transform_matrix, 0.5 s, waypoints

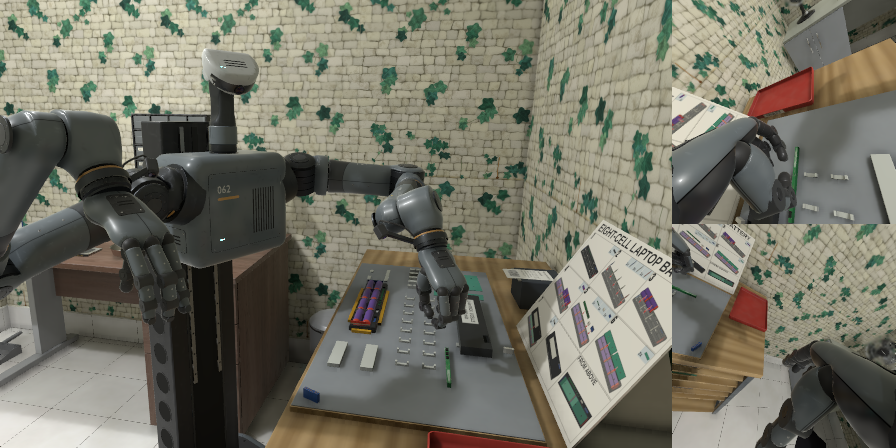R 399 -404 238, 0 -1 -100, 100 -1 0, 96, tips 17 -13 122, 29 106 123, 6 107 125, -18 107 121. L 598 34 101, -5 3 -100, -87 49 6, 6, tips 17 -29 107, 25 -60 108, 6 -44 74, -13 -40 66. Base. Camera 931 -695 461, -60 77 -22, 79 62 2
right matrix: 0.006 1.000 0.001 0.399 1.000 -0.006 -0.008 -0.404 -0.008 0.001 -1.000 0.238; gripper: 0.096; thumb: 0.017 -0.013 0.122; index: 0.029 0.106 0.123; middle: 0.006 0.107 0.125; ring: -0.018 0.107 0.121
left matrix: -0.492 -0.869 -0.052 0.598 -0.870 0.491 0.032 0.034 -0.003 0.061 -0.998 0.101; gripper: 0.006; thumb: 0.017 -0.029 0.107; index: 0.025 -0.060 0.108; middle: 0.006 -0.044 0.074; ring: -0.013 -0.040 0.066
base: 0.000 0.000 0.000

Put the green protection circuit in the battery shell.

right matrix: 0.006 1.000 0.001 0.399 1.000 -0.006 -0.008 -0.404 -0.008 0.001 -1.000 0.237; index: 0.029 0.106 0.124
left matrix: 0.240 -0.970 -0.021 0.616 -0.971 -0.240 -0.002 0.045 -0.003 0.021 -1.000 0.081; gripper: 0.007; thumb: 0.017 -0.031 0.107; index: 0.025 -0.063 0.109; middle: 0.006 -0.044 0.075
